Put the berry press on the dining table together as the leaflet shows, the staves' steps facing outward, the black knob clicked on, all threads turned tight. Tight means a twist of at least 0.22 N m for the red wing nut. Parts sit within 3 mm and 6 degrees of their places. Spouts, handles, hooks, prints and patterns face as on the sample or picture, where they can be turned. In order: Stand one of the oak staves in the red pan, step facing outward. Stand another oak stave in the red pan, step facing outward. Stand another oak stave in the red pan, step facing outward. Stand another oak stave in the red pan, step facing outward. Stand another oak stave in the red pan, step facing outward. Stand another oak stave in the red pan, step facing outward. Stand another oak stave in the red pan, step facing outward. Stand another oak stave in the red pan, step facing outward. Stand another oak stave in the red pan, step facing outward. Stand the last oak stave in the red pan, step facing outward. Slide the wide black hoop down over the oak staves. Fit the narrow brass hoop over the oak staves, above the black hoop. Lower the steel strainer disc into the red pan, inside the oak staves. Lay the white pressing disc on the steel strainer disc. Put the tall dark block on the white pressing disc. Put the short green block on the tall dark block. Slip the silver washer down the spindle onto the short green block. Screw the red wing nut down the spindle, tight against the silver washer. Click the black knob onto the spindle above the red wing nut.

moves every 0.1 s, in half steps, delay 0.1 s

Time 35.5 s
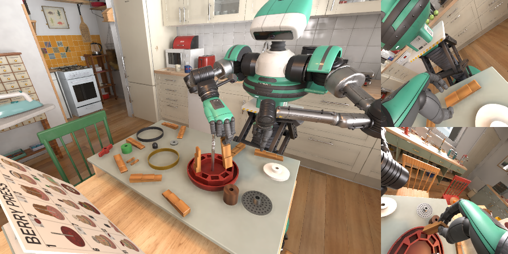C527 R523577376509600498527495404004t516536624i524554625m507554625r490542556l478541551e504554480 L576609415498600501459500409044t515482624i524424625m506423626r490460566l479461559e643560373

R470528484510540513500 L503506503
R483522491506524509500 L501502501499500499500
R492516497503512506500
R497510500501506501500i497489496m498488494r500501500
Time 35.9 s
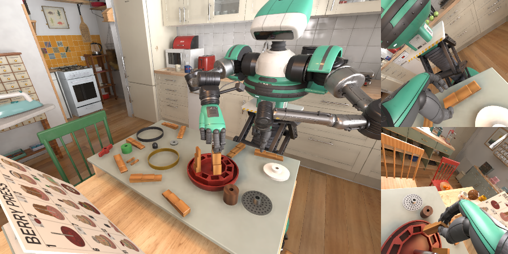C527 R518582373501600502502502400004t516536624i524554625m507554625r490542556l478541551e505551478 L576610416501600500459500409044t515482624i524424625m506423626r490460566l479461559e641561374

hold
R500500500
hold
hold
R501500501500498500500
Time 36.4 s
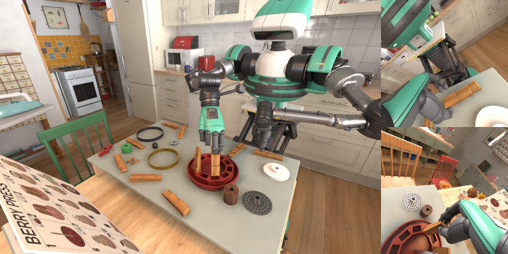C527 R517583373501600503500503400004t516536624i524554626m507554625r490543556l478541551e505552478 L576610416501600500459500409044t515482624i524424625m506423626r490460566l479461559e641561374

R501502501500496500500
R501502501500496497500
R501502501500496497500
R501502501
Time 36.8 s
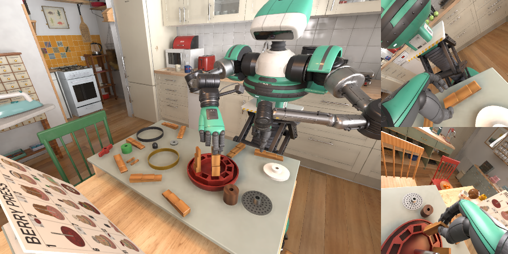C527 R517584373502600503503503400004t516536624i524554626m507554625r490543556l478541551e505552478 L576610416501600500459500409044t515482624i524424625m506423626r490460566l479461559e641561374

hold
hold
hold
R503500503496500501500 L500512503
R504500504493500504500 L500524503
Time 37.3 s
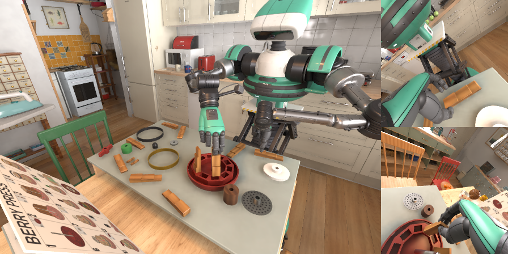C527 R518584374502600503504503400004t516536624i524554626m507554625r490543556l478541551e505552478 L576610416500600500459500409044t515482624i524424625m506423626r490460566l479461559e641561374

R503500506491500506500 L500534503503502500500
R503498506491500506500 L500536503
R503502503494500503500 L500532503
R500506500 L500520503
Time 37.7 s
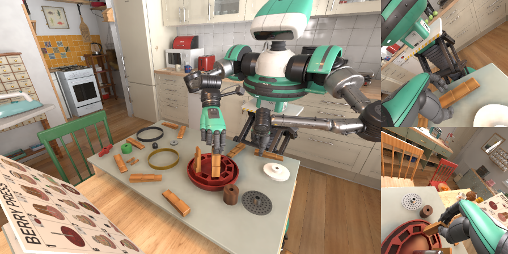C527 R518584374498600497503497400004t516536624i524554626m507554625r490543556l478541551e503554481 L576617417501600502458502409044t515482624i524424625m506423626r490460566l479461559e641563375

R499508499 L500510500
R499506499
R500504500
R500504500 Lt500501501m500501499
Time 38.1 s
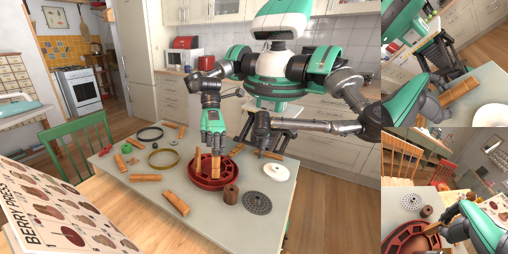C527 R518586374499600496504497400004t516536624i524554626m507554625r490543556l478541551e503555481 L576619417501600502458502409044t515482624i524424625m506423626r490460566l479461559e641564375

R500506500
R500506500
Lt501502500
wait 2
R500502500
R500498500
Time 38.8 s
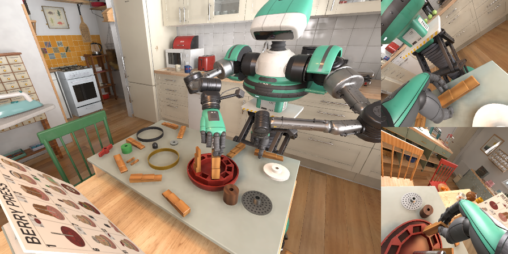C527 R518586374499600496504496400004t516536624i524554626m507554625r490543556l478541551e504555481 L576619417500600501458501409043t515482624i524424625m506424625r490460566l479461559e641564375

R501494499
R501492499
R500492500
Lt501503501
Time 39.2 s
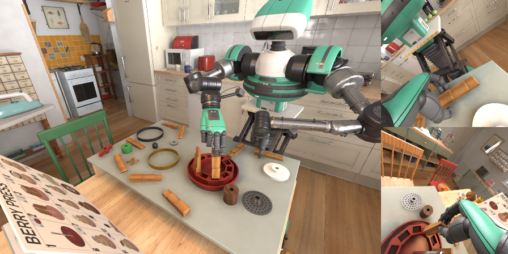C527 R518585374499600497504497400004t516535624i524554626m507554625r490543556l478541551e504555481 L576619417500600501458501409043t515482624i524424625m506424625r490460566l479461559e641564375

hold
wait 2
R499500499
R497500497
R499502496
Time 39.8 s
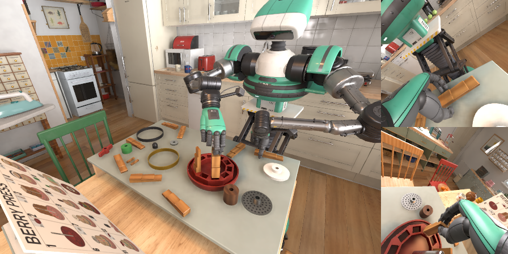C527 R518585374499600496504497400004t516535624i524554626m507554625r490543556l478541551e504555481 L576619417500600501458501409044t515483625i524424625m506424625r490460566l479461559e641564375

R500504497 Lt500503500
R499506499
R499506499
R500506500 Lt500502499
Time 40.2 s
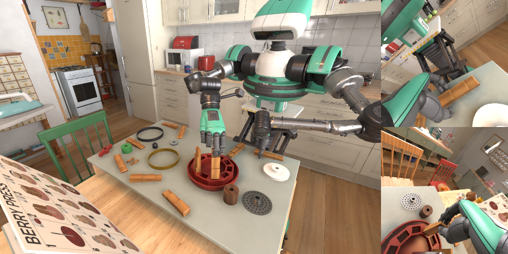C527 R517586373499600496504497400004t516535624i524554626m507554625r490543556l478541551e504555481 L576619417500600501458501409044t515483625i524424625m506424625r490460566l479461559e641564375

R501506501
hold
R500500500
hold
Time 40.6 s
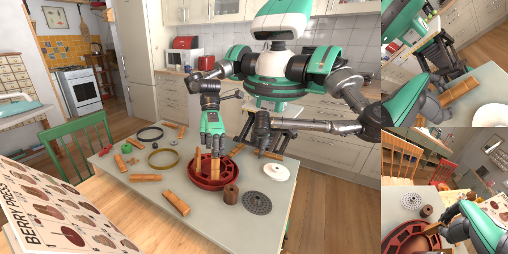C527 R517587373499600496504497400004t516535624i524554626m507554625r490543556l478541551e504555481 L576619417500600501458501409045t515484624i524424625m506424625r490460566l479461559e641564375

Lt500501501
R500500500 Lt500499501i500503500m500502501
R500504500 Lt500493501i500509500m500508501
R500510500 Lt500488500i500512500m500511500
R500516500 Lt500488500i500505500m500506500
R500520500 Lt500494500i500504500m500505500
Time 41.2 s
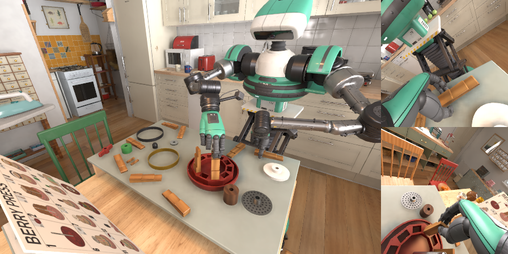C527 R517588373499600497504497400004t516535624i524554626m507554625r490543556l478541551e504556481 L576619416500600501458501409030t515478625i524433626m506433626r490460566l479461559e641564375

R500518500 Lt500495500m500502500
R500512500 Lt501492498i499505499m500504498
R500506500t501521492 Lt502477493i498511497m500510496r500500497l500500498
Lt503468488i498515495m499514494
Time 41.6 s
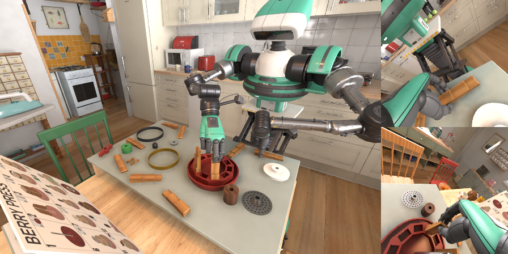C527 R517592373499600497504497400004t516535624i524554626m507554625r490543556l478541551e504557481 L576619416500600501458501409025t515474625i524435626m506435625r490460566l479461559e641564375

Lt503474490i498513495m499512495l500500497
Lt502476492i498514496r500500497
Lt502478493i498513496m500511496l501499498
Lt502479494i499512497r500500497l501499498
Rt501516495i499492497m499492496 Lt501482495i499510497m500509497r500500497l500499498
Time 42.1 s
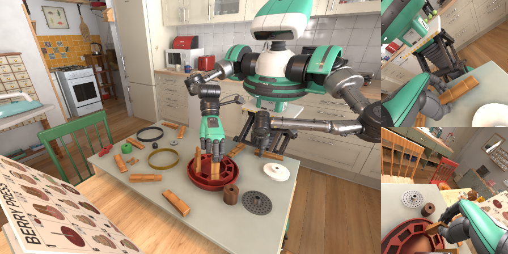C527 R517592373499600496504497400004t515535624i524554626m507554625r490543556l478541551e504558481 L576619417500600501458501409022t515473624i523435625m506435625r491460562l479460556e641564375

R500500500t500505499i500497499m499497499 Lt501484496i499509498m500508498l500500498
Rt500499500i500501500m500501500 L500500500t501486497i499508498m499507498r499499497l500500498
Rt500499500i499502500 Lt501487497i499507498m499506498l500499498
Rt500499500i499502500m500502500 Lt501489497i499506498
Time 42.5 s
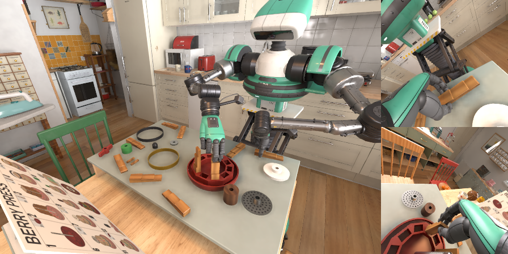C527 R517592374499600497504497400006t515534624i524555626m506555626r490543556l478541551e504558481 L576619417501600501458502409023t515473624i524435626m507435625r490460559l479460553e641564375

Rt500498500i500503500m500502500 Lt501490498m500505499r500499499l500499499
Rt500495500i500507500m500508500r500499501l500499501 Lt501491498i499505499r500499499
Rt500489500i500512500m500513500r500500503l501498503 Lt501488497i499506498m500506498
Rt500485500i500516500m500516500r500499504l500498505 Lt501487497i499507498r500499499l500500499
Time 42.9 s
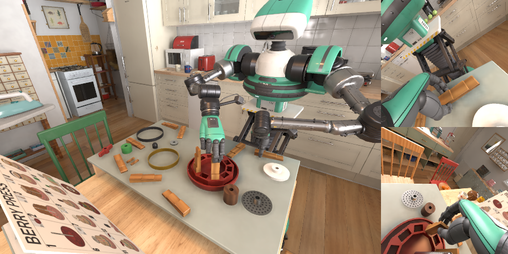C527 R517592373499600497504497400012t515531624i524558626m507558626r490543556l478541551e504558481 L576619417500600501458502409024t515474624i524435625m506435626r490459557l478458552e641564375

Rt500490500r500499503 Lt501488497r500498499
Rt500496500r500497504 Lt501487497
Rr500498504l500501503
Lt501486496m500507497
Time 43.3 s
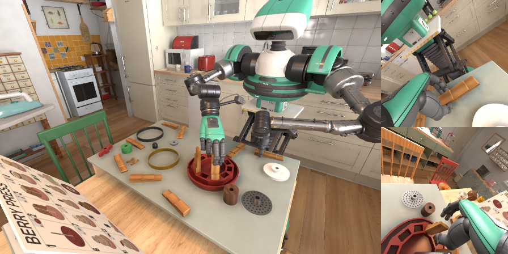C527 R517592373499600497504497400040t515519625i524574626m507574626r490541561l478539556e504558481 L576619417500600501458502409023t515474624i524435625m506436626r490457556l478458551e641564375

Rr500500502l500500503
Rr500500502
Rl501500501 Lt501484496i499508498
R500498500l501500501 Lt501481495i499510498m499509497
R500490500 Lt502480494i499510497
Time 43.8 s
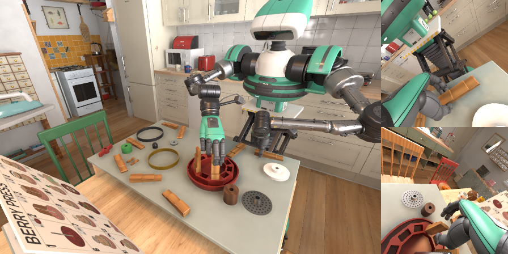C527 R517592373499600497504497400040t515519625i524574626m507574626r490540565l478539559e504558481 L576619417500600501458501409023t515474624i524435625m507436625r490457556l478458551e641564375

R501480501 Lt502481495
R506462500497500503500 Lt501483495i499509497m500508497
R513444501496500504500e493474499 Lt501484496i499508498m500507497
R530426502490502507500e492470500
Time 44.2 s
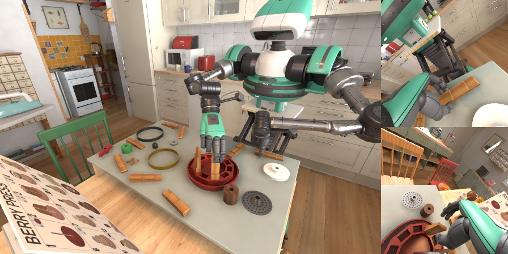C527 R518588373498600496504496400040t515519625i524574626m507574626r490540566l479539560e504556481 L576619417501600501458502409023t515474624i524436625m506436625r490457556l478458551e641564375

R545414503483504511500e492470503 Lt501485496
R562406503474506514500 L500492500
R571404509472506517500 L499482499500498500500i499507498
R572408519470508518500 L493464493504492496500t501486497
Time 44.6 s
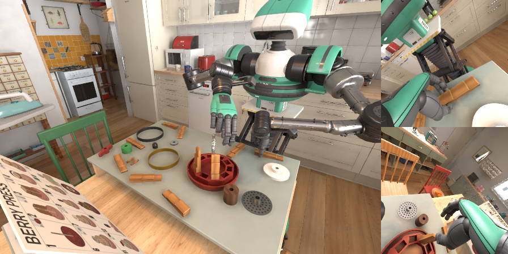C527 R526571373490598484502485401040t515519625i524574626m507574626r490540566l479539560e502550482 L576619417501600501458502409023t515474624i524436626m506436625r490457556l478458551e641564375

R566414536470508518500 L485452484509484492500
R554426557469506517500 L470442470514472483500
R541438572470506518500e479488532 L459438459520460477500
R525456574474506514500e479492535 L446438449526450472500t501487497m499505498
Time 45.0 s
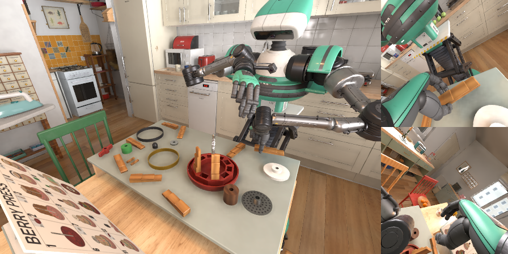C527 R539553379476590464500463407040t515519625i524574626m507574626r490540566l479539560e501547483 L573610413506600507469509405023t515474624i524436626m506436625r490457556l478458551e639562374

R515474564480504511500e481496532 L442442442530444468500t501488497i499506498
R507492541489502508500 L441446438531442466500e463490500
R501500518496502504500 L442446436530442465500e467486501
R500502506 L442446439528442466500t502487497e470486501
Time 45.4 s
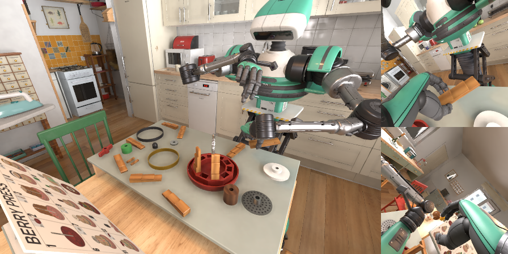C527 R543546392467581452501449414040t515519625i524574626m507574626r490540566l479539560e497546490 L562597403520592533510531406023t515474624i524436625m506436625r490457556l478458551e633561374

L444448440528440466500t502484496i499507498m500506498
R501500501500500500500 L445446439530440468500t502483496i499508498m500507498
R500498500 L445446439531440466500t502484496
L446446440531440466500t502485496
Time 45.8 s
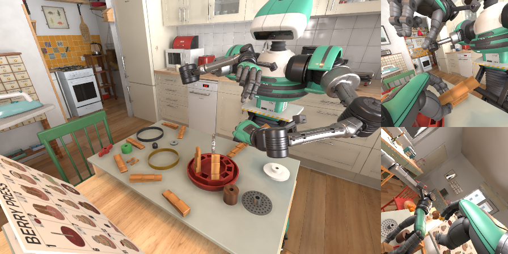C527 R543546392467581452501449414040t515519625i524574626m507574626r490540566l479539560e497546490 L550585391521577560555541428023t515474624i524436625m506436625r490457556l478458551e627558374

L448448442528442466500
L454452447526448469500t501488497i499507498m500506498e499500501
L461460455523454475500i499506498m500505498e503508503
L473474470516466482500t501489497e506508500
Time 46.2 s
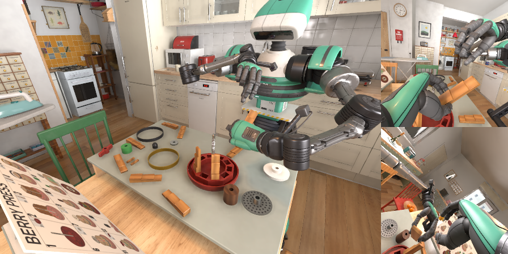C527 R543546392467581451501449414040t515519625i524574626m507574626r490540566l479539560e497546490 L539574380509558581587536465023t515474624i524436625m506436625r490457556l478458551e625557374

L483484483509480489500t501489498
L492492491504490493500
L496496496t502484496i498507498m500506498
L499498499500498500500
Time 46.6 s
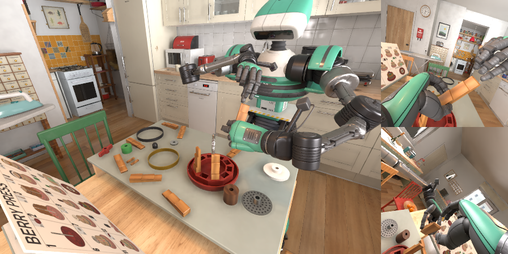C527 R543546392467581452501449414040t515519625i524574626m507574626r490540566l479539560e497546490 L535569375500551586594529484024t515475625i524436625m506436625r490457556l478458551e625558375

Lt502485496i499507498
Lt502486497
Lt502487497i499507498
R500500500t500503500i500496500m500496500 Li499506498m499505498
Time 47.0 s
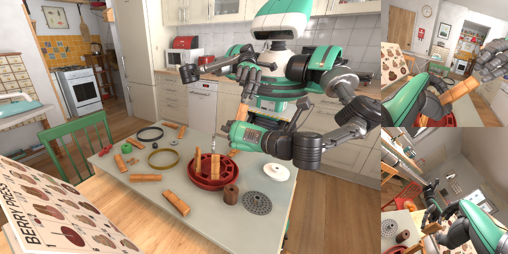C527 R543546392467581452501449414040t515519625i524574626m507574626r490540566l479539560e497546490 L534569375499550586594529484023t515474625i524436625m507436625r490457556l478458551e626558375

R500506494500502500500t500506500i500494500m500494500 Lt502488497
R499514487501504499500i500494500m500494500
R494522483t500505500i500493500m500494500 Lt501487497
R492526480501502499500t500505500i500493500m500494500 Lt501485496i499507498m500506498
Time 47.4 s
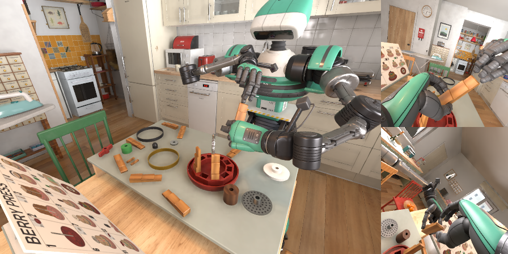C527 R542548391466581452500449414030t515524625i524569626m507569626r490540566l479539560e497546489 L534569375499551586594529484023t515474625i524436625m506436625r490457556l478458551e626558375

R492524486t500505500i500493500m500494500 Lt501483496i499508498
R494516491t500505500i500493500m500494500
R497506497t500505500i500493500m500494500 Lt502484496
Rt500505500i500493500m500494500 Lt502485496
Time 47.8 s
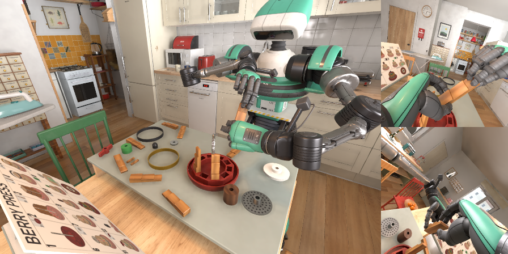C527 R541552388466582453498450414017t515529625i524561626m507562626r490540566l479539560e498549489 L534569375499551586594529484023t515474625i524436625m506436625r490457556l478458551e626558375

R500500500t500505500i500493500m500494500 Lt501487497i499507498
Rt499505499i500493499m500494499 Lt501488497m500506498
R500500500t500502499i499497499m499498499 Lm500505498
Rt501511496i498494497m499496497r500501499l500500499 Lt501489497i499506498
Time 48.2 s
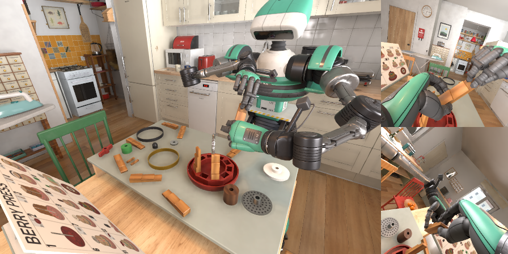C527 R541553388466582453499450414006t515533625i525554627m507555626r490540566l479539560e498549489 L534569375499551586594529484023t515474625i524435625m506436625r490457556l478458551e626558375

Rt502520493i497491496m499493496r500500497l500500497
Rt502524491i497488495m499490495
Rr500500497 Lt501490498i499505499m500504499
Rr500500497l501501498 Lt500496500i500502500m500501500
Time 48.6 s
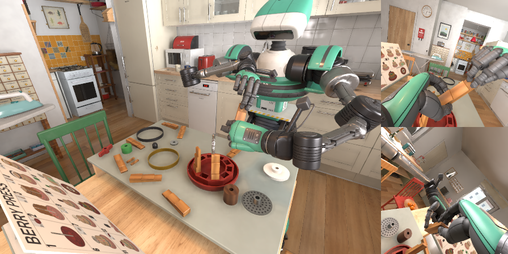C527 R541553388466582453498450414004t515535624i524554626m506554625r490540563l479540557e498549489 L534569375499551586594529484024t515474624i524436625m506436625r490457556l478458551e626558375

Rl501501498 Lt500501500i500499500m500499500
Ri497487495r500500497l501501498 Lt500501500i500499500m500499500
Rr500500497l500500498 Lt500502500i500498500m500498500
Lt500502500i500497500m500497500
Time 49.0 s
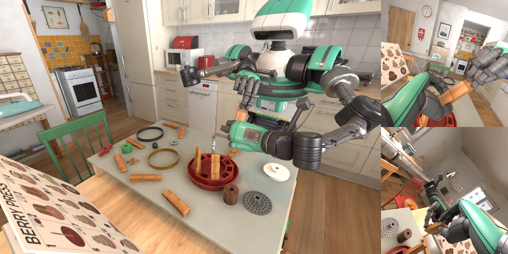C527 R541553388466582453499450414004t515535624i524554626m505554625r491540560l479540555e498549489 L534569375499551586594529484027t515476625i524434625m506435625r490457556l478458551e626558375

Rr499501498l500500498 Lt500505500i500494500m500493500r500501501l500501501
Lt500507500i500491500m500490500r500501502
Lt500505500r500502506l501502505
Rr500501499l500501498 Lm500496500r500501504l501501504
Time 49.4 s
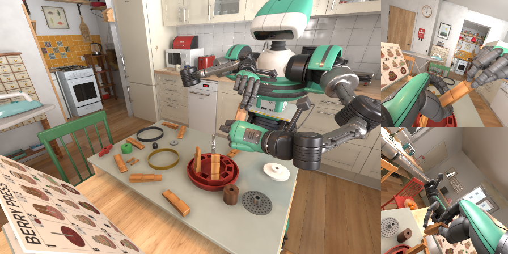C527 R541553388466582453498450414004t515535624i524553626m506554625r490541558l479541553e498549489 L534569375499551586594529484037t515480625i524428625m507428626r490458557l478459551e626558375

Lr500502507l501502504
Lr500501505l500501504
Rr500501499 Ll500500504
Lr500500502
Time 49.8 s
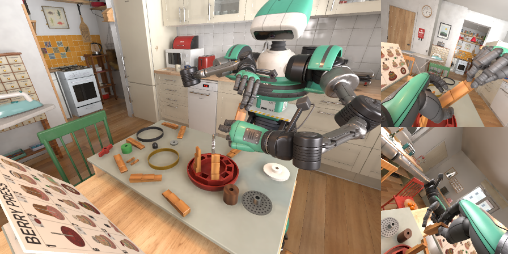C527 R541553388466582453498450414004t515535624i524553626m506554625r490541557l478542551e498549489 L534569375499551586594529484044t515483625i524424625m507424626r490460564l479461557e626558375

hold
L501496496
L501492490
L503488483
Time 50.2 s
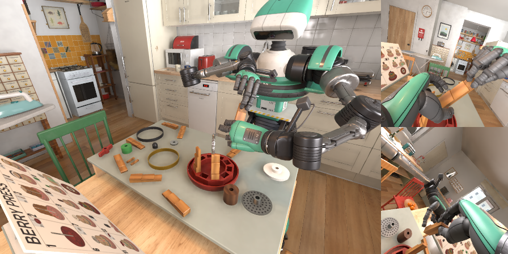C527 R541553388466582453498450414004t515535624i524553626m506554625r490542556l478542551e498549489 L534569375499551586594529484044t515483625i524424625m507424626r490460566l478461559e625558375

L506486477496498499500
R499502499503496500500 L518486479486496497500
R496508493508490500500 L534490483473492496500
R492522483517482497500 L557498495459488493500
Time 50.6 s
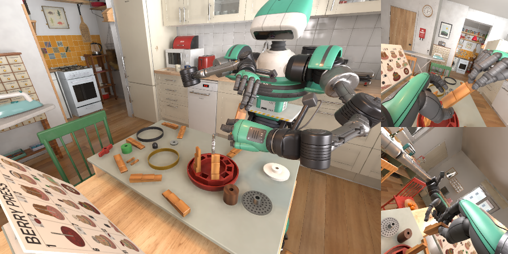C527 R540553388467582453499450413004t515535624i524553626m506554625r490542556l478542551e498549489 L536567371498554584595527485044t515483625i524424625m507424626r490460566l478461559e626555374

R489536475525472494500 L572506507448484490500
R483550466534462492500 L581512516441482488500
R478560460540456492500 L585514520438482488500
R475566455541452490500 L585516523436482487500
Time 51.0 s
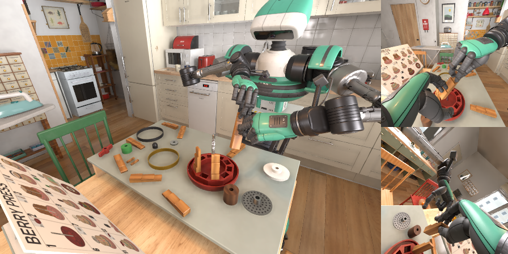C527 R538561383477590464515466407004t515535624i524553626m506554625r490542556l478542551e497548490 L549569370495580560598516487044t515483625i524424625m507424626r490460566l478461559e648551371

R473568453541452490500 L583518524438482488500
R473566456538454490500 L575516524443484488500
R473560465535458490500 L565514520452486491500
R476550482527466493500t504522491i496487494r500501500 L545510514466490494500
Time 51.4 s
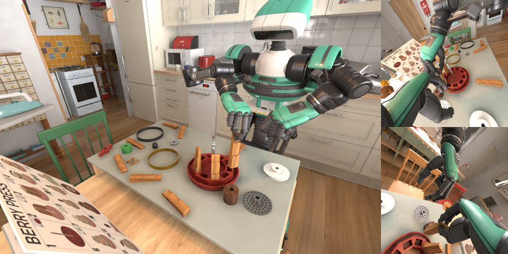C527 R533575375493599487544492411004t515535624i524553626m506554625r490542556l478542551e503547480 L566573373497598520600504497044t515483625i524424625m507424626r490460566l478461559e672543377

R477538494518476496500 L527508510479494496500
R482524504510488499500 L511504506490498496500
R486512508 L506502503494500497500
R491504508501500501500
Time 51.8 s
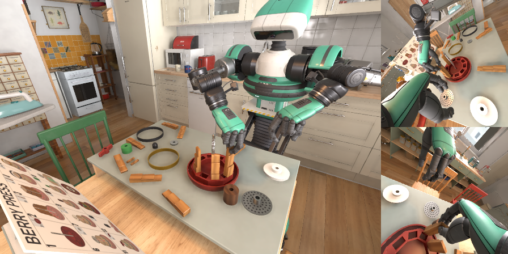C527 R530583373498600501560502420004t515536624i523554626m505554625r490543556l478542551e509548472 L573575374500600502600500502044t515483625i524424625m507424626r490460566l478461559e680540381

hold
hold
hold
hold
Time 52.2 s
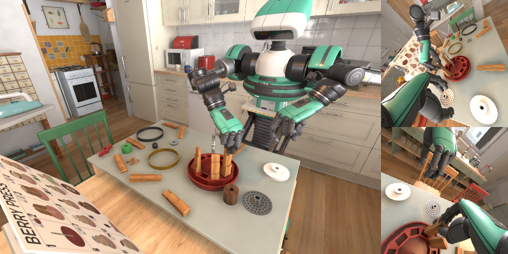C527 R528584374498600502560503420003t515536624i523554626m505554625r490543556l478542551e509548473 L573575374500600501600500501044t515483625i524424625m507424626r490460566l478461559e680540381

hold
R496500507497500497500
R494502514494502494500
R491504517493502493500
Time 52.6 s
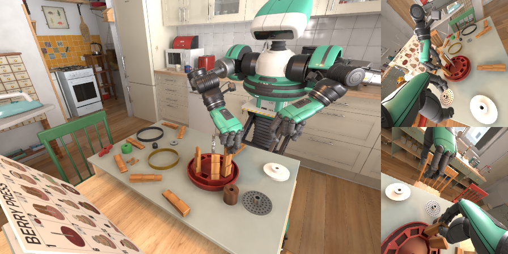C527 R528584375499600501560501420003t515536624i523554626m505554625r490543556l478542551e508549473 L573575374500600501600500501044t515483625i524424625m507424626r490460566l478461559e680540381

R491504517493502496500
R493504510
R497506503499500499500
R501506499
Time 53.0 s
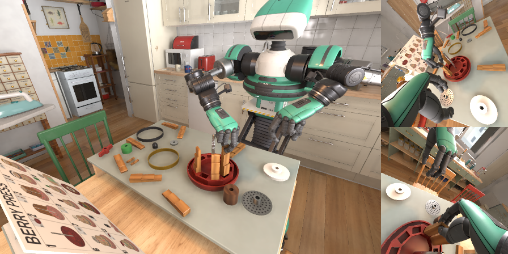C527 R527585377501600497559497419003t515536624i523554626m505554625r490543556l478542551e505552478 L573575374500600501600500501044t515483625i524424625m507424626r490460566l478461559e680540381

R501506499
R500504500t503521492
R499506501
R501506501
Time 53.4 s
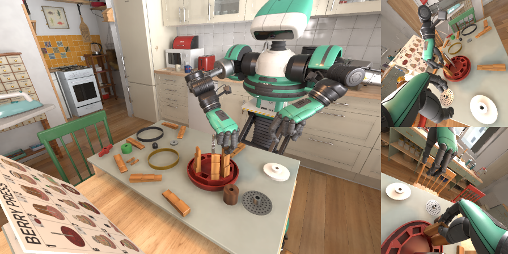C527 R527586377502600497559496419004t515536624i523554626m505554625r490543556l478542551e505553478 L573575374500600501600500501044t515483625i524424625m507424626r490460566l478461559e680540381

R501504501
hold
R500500500
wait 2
R500504500
